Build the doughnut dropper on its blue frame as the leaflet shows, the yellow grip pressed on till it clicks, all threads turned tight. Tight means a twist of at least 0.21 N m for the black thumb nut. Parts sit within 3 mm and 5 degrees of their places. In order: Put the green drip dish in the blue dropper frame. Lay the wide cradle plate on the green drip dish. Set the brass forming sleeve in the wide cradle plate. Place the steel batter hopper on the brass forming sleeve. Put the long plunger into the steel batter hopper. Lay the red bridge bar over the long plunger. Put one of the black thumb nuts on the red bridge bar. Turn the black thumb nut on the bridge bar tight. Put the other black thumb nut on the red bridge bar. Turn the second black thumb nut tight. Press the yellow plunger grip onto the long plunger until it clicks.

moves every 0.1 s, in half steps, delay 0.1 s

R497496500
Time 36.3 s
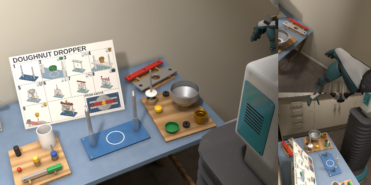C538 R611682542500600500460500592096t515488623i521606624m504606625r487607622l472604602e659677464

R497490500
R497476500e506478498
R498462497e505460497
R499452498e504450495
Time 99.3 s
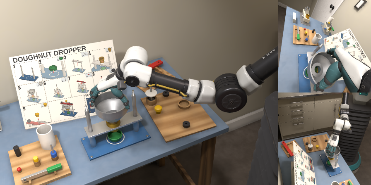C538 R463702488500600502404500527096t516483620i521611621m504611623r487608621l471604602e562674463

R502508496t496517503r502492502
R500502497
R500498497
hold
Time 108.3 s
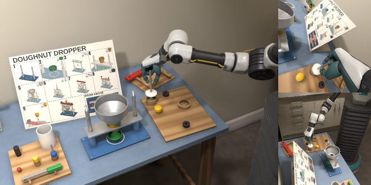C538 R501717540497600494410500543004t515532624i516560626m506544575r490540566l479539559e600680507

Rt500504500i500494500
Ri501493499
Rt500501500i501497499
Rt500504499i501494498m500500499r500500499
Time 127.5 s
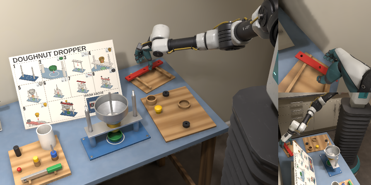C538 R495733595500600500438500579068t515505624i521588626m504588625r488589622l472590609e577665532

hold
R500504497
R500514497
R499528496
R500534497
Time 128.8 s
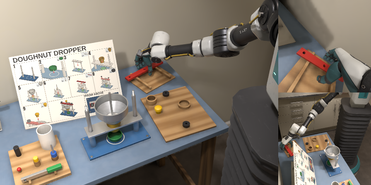C538 R495741594500600500438500579064t515508624i521587626m504586626r488587622l472587609e571669527

Rt500505500i500496500m500495500r500495500l500495500
Rm500495500l500494500
Rt500504500i500496500m500495500r500495500l500495500
Rt500504500i500496500m500495500r500495500l500495500
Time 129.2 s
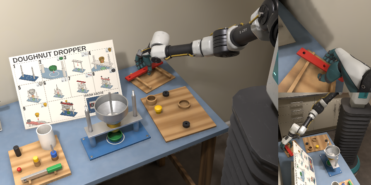C538 R495741594500600500438500579053t515513624i521582626m504580626r488581622l472580609e571669527

Rt500504500i500496500m500495500r500495500l500495500
Rt500504500i500495500m500495500r500494500l500495500
Rt500504500i500495500m500494500r500494500l500495500
Rt500504500i500494500m500494500r500494500l500495500
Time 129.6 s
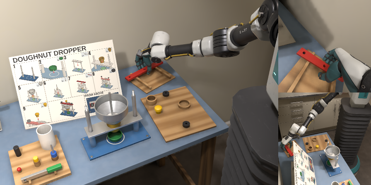C538 R495741594500600500438500579042t515518624i521577626m504573626r488575622l472574609e571669527

Rt500504500i500494500m500494500r500494500l500495500
Rt500504500i500494500m500494500r500494500l500495500
Rt500504500i500493500m500494500r500494500l501495500
Rt500504500i500493500m500494500r500494500l501495500
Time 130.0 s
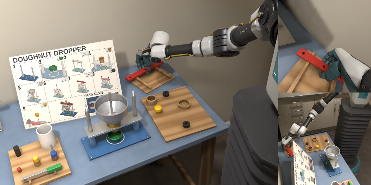C538 R495741594500600500438500579029t515523624i521568626m504565626r488566622l472567609e571669527

Rt500505500i500493500m500494500r500494500l500495500
Rt499500500i500493500m500499500r500494499l500495500
Rm500500499r500499499l500495500
Rt500509498i500496498m500497498r500498499l500496500
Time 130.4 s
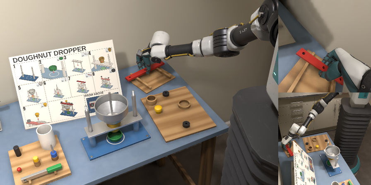C538 R495741594500600500438500579025t515522625i521562626m504563626r487561622l472561609e571669527

Rt501518496i500495497m500495498
Rt502522494i500492497m500494498r500499500
R500488497t501520495r500498500
R502478496i500490497m501493498r500498499
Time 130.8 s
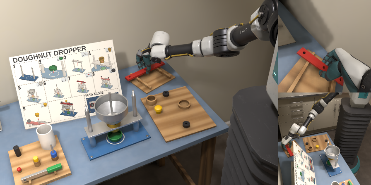C538 R495741594500600500438500579023t516525624i521563626m503562625r487561622l472558609e571669527

R503464498r500497499
R503460498
R500462497
R500474497
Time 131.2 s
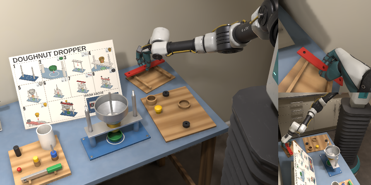C538 R495736594500600500438500579023t516525624i521563626m504562626r487561622l472558609e575667530

R500484497
hold
hold
hold
R502482496
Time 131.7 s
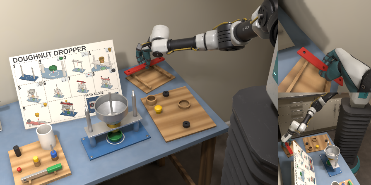C538 R495734594500600500438500579023t516525624i521563626m504562626r487561622l472558609e576665532

R502470496
R501452492500498500500
R501442477500494500500
R502436447500486500500
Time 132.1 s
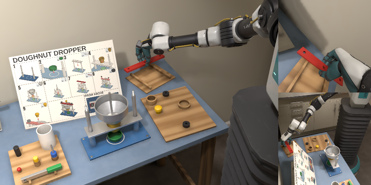C538 R495727593500600500437500578023t516525624i521563626m504562626r487561622l472558609e581661536

R502438418500478500500
R501446397499474498500t499518495i499490497m500493497r501498499
R498450385499474498500
R491452379499480498500
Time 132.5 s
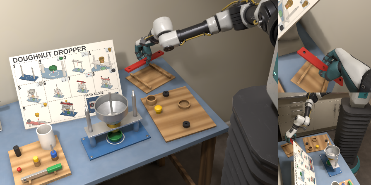C538 R495718579500600500428500569023t516525624i521563626m504562626r487561622l472558609e589650543

R482452381
R473450387499504498500
R466448392500514500500
R460448397500522500500
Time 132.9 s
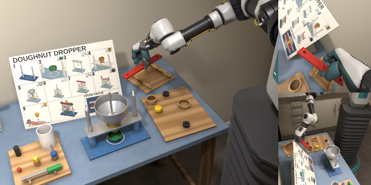C538 R492709557501600501425500566022t516524624i521563626m504562626r488561621l472558609e590641547

R459450402500528500500
R454452403499532498500
R452452399499532498500
R448450395500528497500
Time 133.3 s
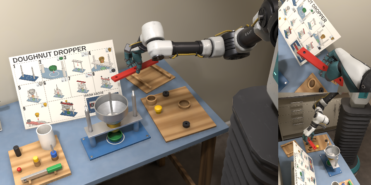C538 R484700539500600500438500579022t516524624i521563626m504562626r488561621l472558609e580671527

R450450393500524497500
R454452393502518499500
R457454393502514499500
R458456395t498518495r500499500
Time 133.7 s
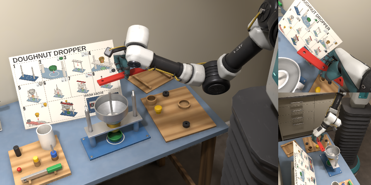C538 R475691519501600500450500587022t516524624i521563626m504562626r488561621l472558609e557684496

R460456397
R462462404
R468466412
R475474430
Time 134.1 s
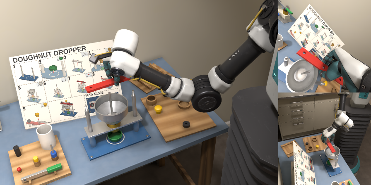C538 R467684500502600500452500588023t515524624i521563626m504562626r488562622l472558609e544681472

R482480447
R490494468
R496508483
R500518493
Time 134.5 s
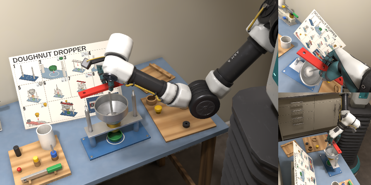C538 R463682491502600501452500588023t515524624i521563626m504562626r488562622l472558609e540678461

R502516496
R503510498m500492496r500498499
R502504499
R502500499
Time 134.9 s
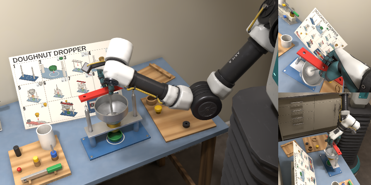C538 R463685490502600500452500588022t515524624i521562626m504562625r488561622l472558609e542679461

hold
hold
hold
hold
hold
R503496498
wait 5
R502498499
R502502499497502500500
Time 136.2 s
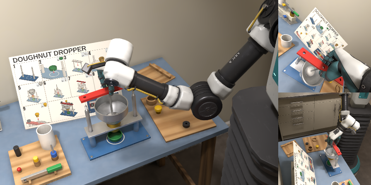C538 R463685491502600500452500588022t515524624i521562626m503561625r487561622l472558609e542679461

R500506500
R502506499498502501500
R502508499
R503512498
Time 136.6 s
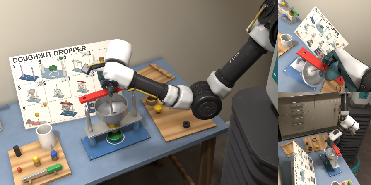C538 R463687491501600499453501588022t515524624i521562626m503561625r487561622l472558609e542680461

R502516499
R502520499
R502520499
R502516499
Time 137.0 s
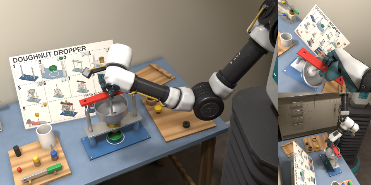C538 R463691491501600499453501588022t515524624i521562626m503561625r487561622l472558609e544681462

hold
hold
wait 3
Rm501492497r500499500
hold
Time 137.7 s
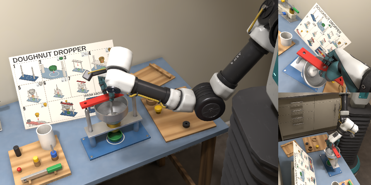C538 R463693491501600499453501588022t515524624i521562626m503561625r487561622l472558609e545681462

hold
R502498499
R500502497498502501500
R502504499
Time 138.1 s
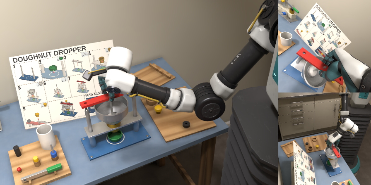C538 R463693491501600499453501588023t515524624i521562626m504562625r487562622l472558609e545681462

R502504499
R502504499
R502506499
hold
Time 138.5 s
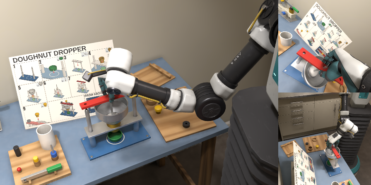C538 R463695491501600498454502589023t515524624i521562626m504562625r487562622l472558609e545682462

hold
hold
R503500498
R502506496
R502514496
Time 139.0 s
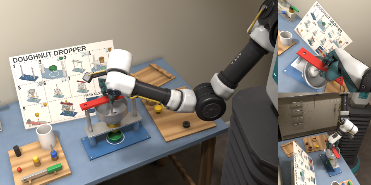C538 R463696491501600498454502589023t515524624i521562626m504562625r487562622l472558609e545682462

R502514499
R502514499
R502508499
R503504498
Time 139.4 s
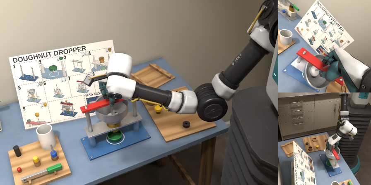C538 R463699491501600498454502589023t515524624i521562626m504562625r487562622l472558609e547683462

hold
hold
Rt500509498i500495498m500496498r500499500
Rt501500500i500499500m500499500r500499500
Rt500498500i500502500m500502500r500502500l500502500
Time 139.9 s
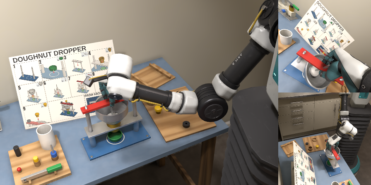C538 R463699491501600498454502589023t515524624i521562625m504562625r487562622l472558609e547683462

Rt500497500i500505500m500505500r500505500l500505500
Rt499492500i500513500m500513500r500512500l500514500
Rt500493500i500511500r500512500
Rt500499500i500506500m500507500l500512500
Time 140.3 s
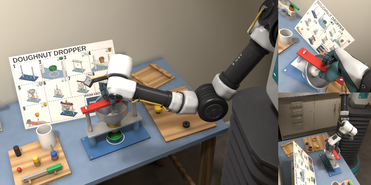C538 R463700491501600498454502589042t515516624i521573626m504573625r487572622l472570609e547683462

Rt500503500l500507500
R500490497
R500480497
R502458499t500499500i500501500m500501500l500502500
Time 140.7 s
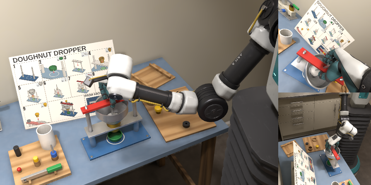C538 R463699491501600498454502589041t515519624i521575626m504574625r487575622l472576609e547683462

R503436498t500499500
R505426504
R512434511
R527458532
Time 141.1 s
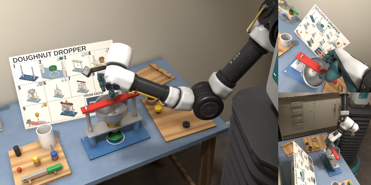C538 R463688491501600498454502589042t515518624i521575626m504575625r487575622l472578609e543681462

R543488555
R559512578502502499500
R568530587502504499500
R571542587
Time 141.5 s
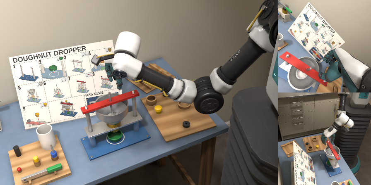C538 R471687503501600499454502589042t515518624i521575626m504575625r487575622l472578609e546683471

R570548583500504500500
R571552580
R573556576501504502500
R573562573
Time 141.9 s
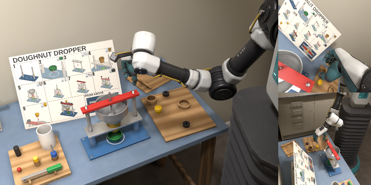C538 R486698521501600499457502590042t515518624i521575626m504575625r487575622l472578609e567687498

R574566571
R574566568502502499500
R575568565
R575568562
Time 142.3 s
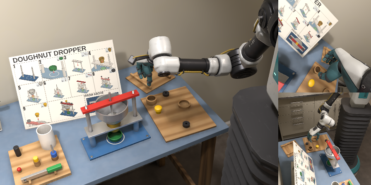C538 R498710533501600499458501591042t515518624i521575626m504575625r487575622l472578609e584683514

R574570561501502502500
R571568556
R563564549
R550556536
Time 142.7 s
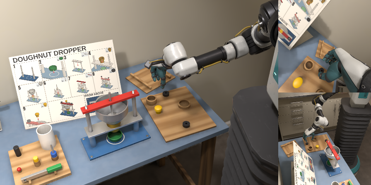C538 R513725546500600500459500591042t515518624i521575626m504575625r487575622l472578609e604665532

R532546524
R519536513
R508526504
R500514500
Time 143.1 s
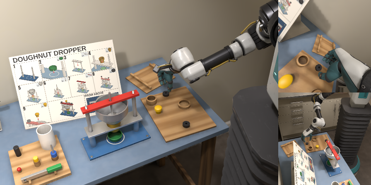C538 R518732550500600500459500591042t515518624i521575626m504575625r487575622l472578609e607664533

R498506497
R499502498
hold
hold
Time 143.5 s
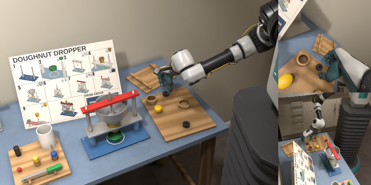C538 R518734550500600500459500591042t515518624i521575626m504575625r487575622l472578609e607666531

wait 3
R496498498
hold
R496498498
hold
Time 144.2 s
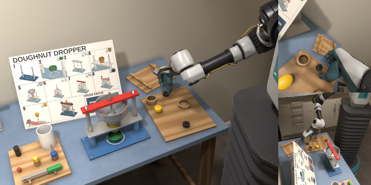C538 R517735550500600500459500591042t515518624i521575626m504575625r487575622l472578609e607667530

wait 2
R498506497
R496516498
R496528498
R498534497
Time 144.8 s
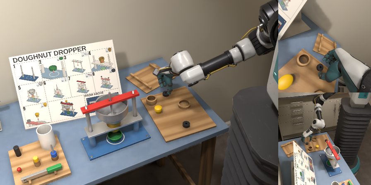C538 R517736550500600500459500591042t515518624i521575626m504575625r487575622l472578609e607669528

R498530497
R499520498
R499510498
hold
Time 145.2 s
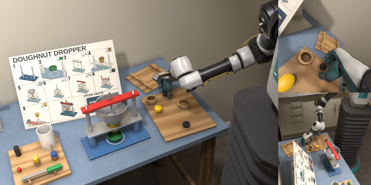C538 R517742550500600500459500591042t515518624i521575626m504575625r487575622l472578609e606674523

R499498498500502500500
R499496498t500506500i500495500m500495500r500494500l500495500
hold
Ri500494500m500495500r500494500
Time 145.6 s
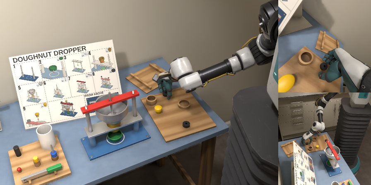C538 R517742550500600500459500591040t515519624i521574626m504574625r487574622l472577609e606675523

Rt500504500i500494500m500495500r500494500l501495500
Rt500504500i500494500m500495500r500494500l501495500
Rt500504500i500494500m500495500r500494500l500495500
Rt500505500i500494500m500495500r500494500l500495500
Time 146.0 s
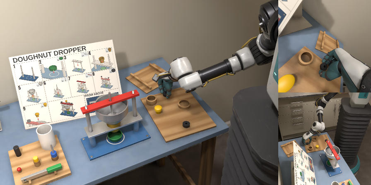C538 R517742550500600500459500591025t515526625i521566626m504567625r487565622l473569609e606675523

Rt500502500i500498500m500499500l500493500
Rt501509498i500496499m501499499
Rt501516495i500494497m501498498
Rt501519494i500491497m500496498
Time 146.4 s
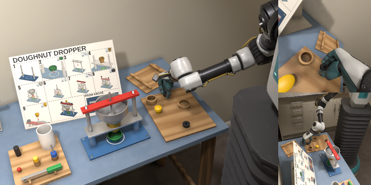C538 R517742550500600500459500591024t515526625i521564626m504566626r487560622l472563609e606675523

R499492498t501516495m500494498
R499482498t501515496i499488497m500492498r500499500l500499500
R499472498
R498466497l500499500
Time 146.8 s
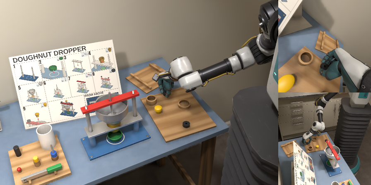C538 R517741550500600500459500591021t515529624i522565626m504567626r487559622l473562609e606674524

R499472498
R499480498
R499488498
hold
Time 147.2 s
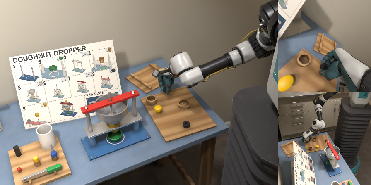C538 R517737550500600500459500591021t515528624i521564626m503566626r487559622l472561609e607670527

hold
hold
R497494495500498500500
R490486492500494500500
R475472481500488500500
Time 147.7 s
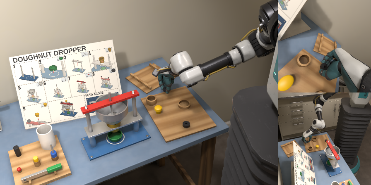C538 R517736549500600500459500591021t515528624i521563626m503566626r487559622l472561609e607669528

R458460471502480499500
R439446457500472500500
R427436451500466500500
R419430444500462500500
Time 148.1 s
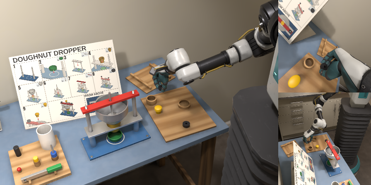C538 R510730545500600500449500586021t515528624i521563626m503566626r487559622l472561609e603670528

R418430442501460502500
R420432441501458502500
R420432441500458500500
R422432440500460500500
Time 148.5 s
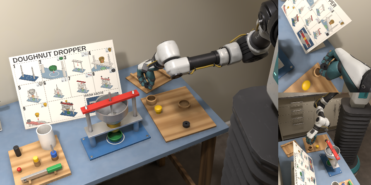C538 R495717535500600500429499570021t515528624i521563626m503566626r487559622l472561609e594675525

R422434437500460500500
R424436436501460502500
R424438436501460502500
R424440433500460500500
